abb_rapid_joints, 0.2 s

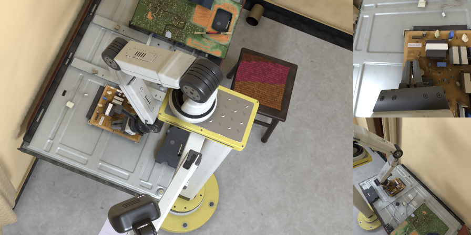R joints 15 119 97 163 81 -13, 332 -4 59, 73 10 -68, 14 -99 0, 5. Camera 136 647 1963, 0 -37 -93, -93 -34 14
MoveAbsJ [15.3,118.6,97.0,163.0,80.7,-13.4], vmax, fine, tool0;
g_MoveTo 5.1;

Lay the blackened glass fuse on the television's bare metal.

MoveAbsJ [16.3,115.9,101.1,162.3,81.8,-14.4], vmax, fine, tool0;
g_MoveTo 4.5;
